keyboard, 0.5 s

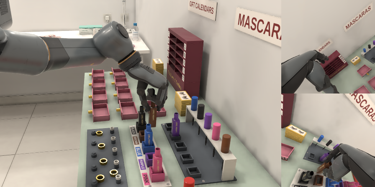R 35 350 726, 0 100 0, 99 0 -16, 5, tips 16 31 123, 25 60 125, 6 45 64, -13 42 57. L -25 56 1043, 0 100 0, -99 0 -12, 96, tips 17 13 122, 29 -106 123, 6 -107 125, -18 -107 121. Base. Camera 448, 0 39 92, 100 0 0

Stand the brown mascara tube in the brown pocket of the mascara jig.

R> a20 f4 s17 x5
